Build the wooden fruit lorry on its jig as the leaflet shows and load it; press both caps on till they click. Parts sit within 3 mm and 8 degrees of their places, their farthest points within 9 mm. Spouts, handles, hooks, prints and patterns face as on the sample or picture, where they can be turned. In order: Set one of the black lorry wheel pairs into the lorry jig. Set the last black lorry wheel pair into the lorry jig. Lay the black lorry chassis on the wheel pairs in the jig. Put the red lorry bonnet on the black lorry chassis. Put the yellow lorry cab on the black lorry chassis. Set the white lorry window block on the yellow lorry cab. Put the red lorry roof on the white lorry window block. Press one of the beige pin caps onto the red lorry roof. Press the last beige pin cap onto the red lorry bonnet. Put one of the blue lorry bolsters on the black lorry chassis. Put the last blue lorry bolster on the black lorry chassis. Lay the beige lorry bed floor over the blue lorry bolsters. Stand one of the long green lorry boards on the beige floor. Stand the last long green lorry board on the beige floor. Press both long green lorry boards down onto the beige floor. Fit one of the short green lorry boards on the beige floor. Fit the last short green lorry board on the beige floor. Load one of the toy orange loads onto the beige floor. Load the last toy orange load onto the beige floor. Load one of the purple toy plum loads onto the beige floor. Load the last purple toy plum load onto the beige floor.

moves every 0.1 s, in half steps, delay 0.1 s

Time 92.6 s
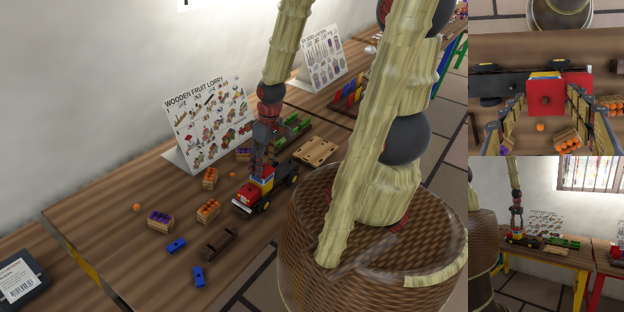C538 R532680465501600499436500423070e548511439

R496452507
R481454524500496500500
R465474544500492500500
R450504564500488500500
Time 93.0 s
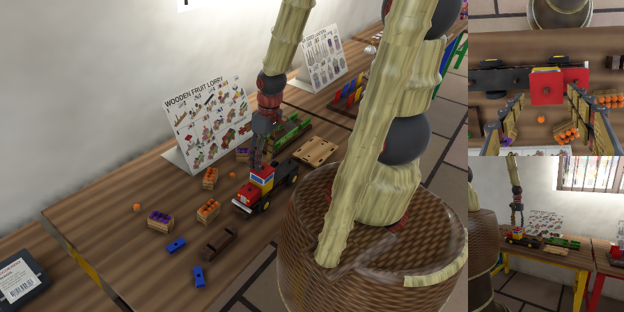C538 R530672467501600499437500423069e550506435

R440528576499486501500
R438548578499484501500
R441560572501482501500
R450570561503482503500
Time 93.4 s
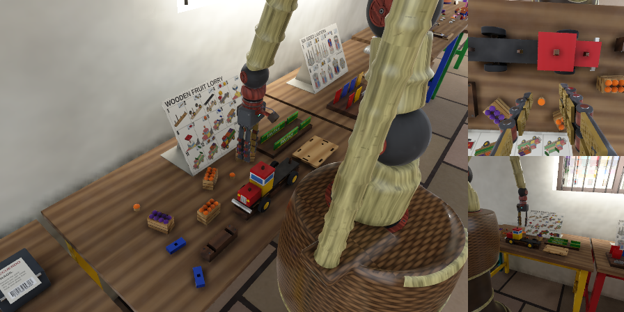C538 R518677481501600498444499417044e543514444

R459578550503482503500
R472582535503486503500
R484578521
R494562508503496503500
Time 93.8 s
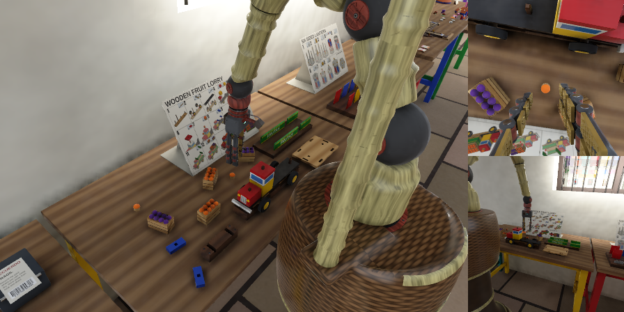C538 R509693492501600499454499411044e535529455

R501540501
R504520499
hold
Re488506511
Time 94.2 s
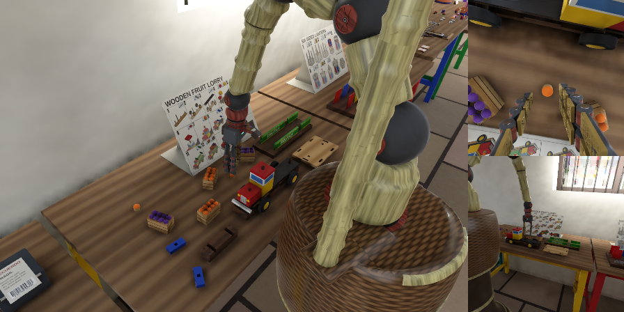C538 R508703493500600499456499410044e532537459

hold
hold
R499506499
R497516497
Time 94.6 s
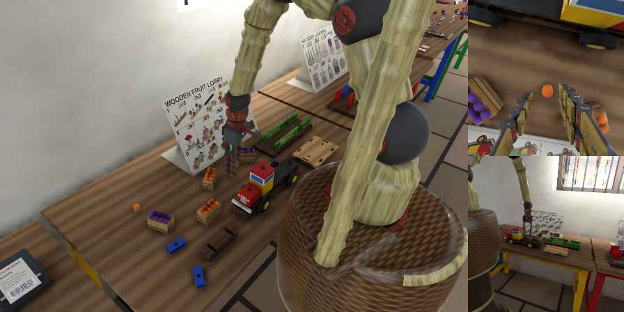C538 R508703494500600500456500410044e532537459

R499530496
R499538499
R501536499
R501524499500500500465
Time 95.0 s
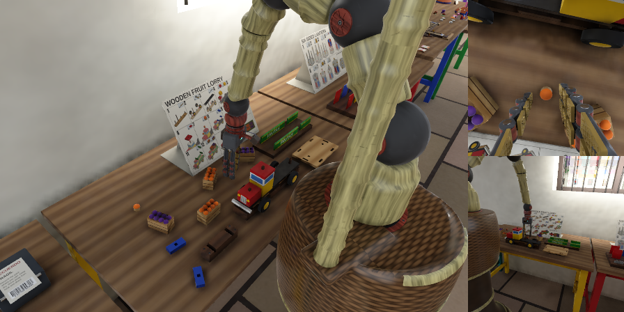C538 R507709493500600499456499410044e530542461

R503512500
hold
R503500500
hold
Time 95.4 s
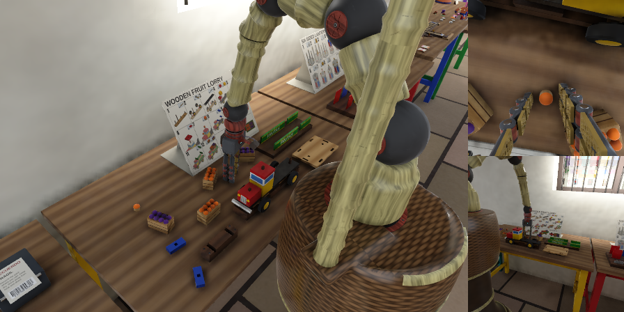C538 R507713493500600499456499410041e529545462

hold
R501496499
hold
hold
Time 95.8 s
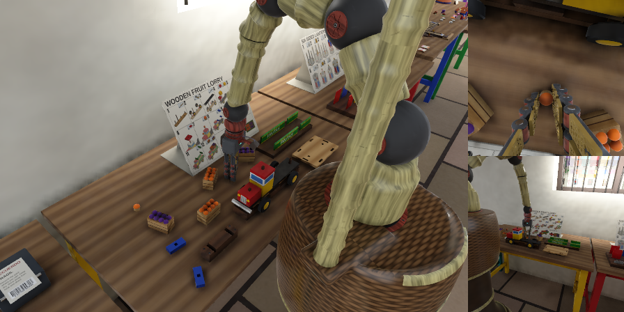C538 R507713493500600499456499410020e529546462

hold
R503486500
R504472499
R506448497500502500500
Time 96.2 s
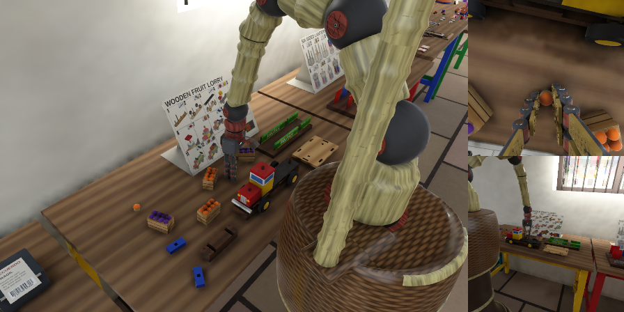C538 R507713493500600499456499410020e529545462

R507428493500504500500
R515406483500508500500
R525396474500512500500
R538394461500516500500
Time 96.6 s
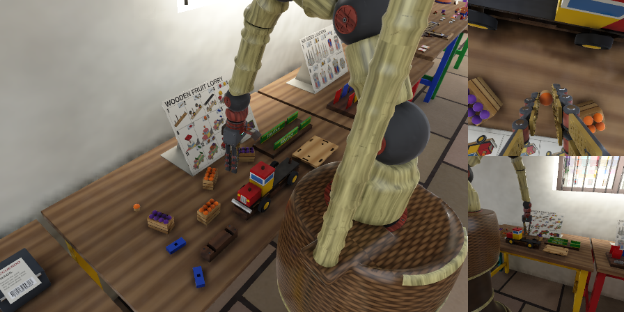C538 R508700492500600500454500411020e532534457

R547400450499518499500
R555410439499518499500
R560422432499516499500
R564434428497514500500
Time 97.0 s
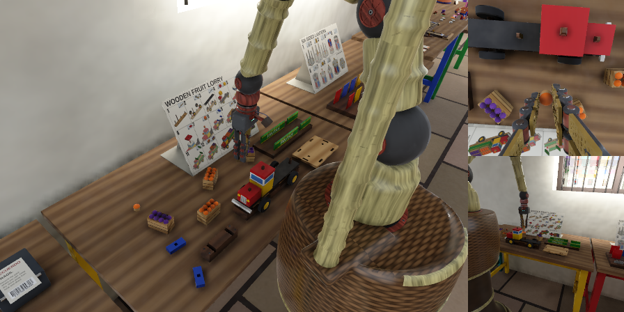C538 R516680482500600501444501417020e542515445

R564444431497512500500
R555466439499510499500
R545490452
R528510471
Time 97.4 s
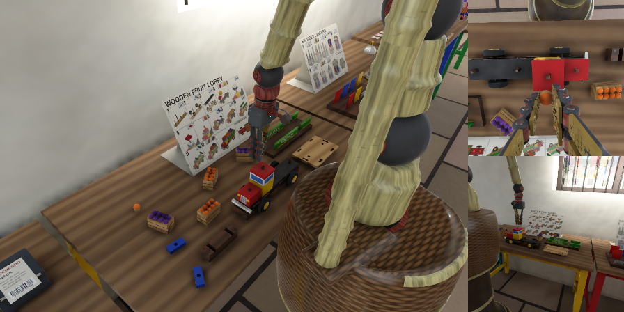C538 R528669469499600501437500422020e552504433

R512518489
R503512497
hold
hold
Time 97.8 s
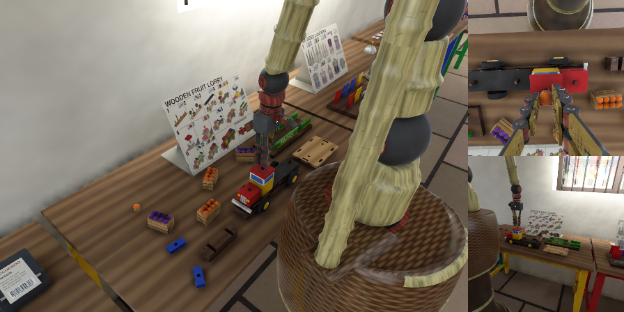C538 R531672465500600500436500423020e551505433

hold
R504498499
hold
hold
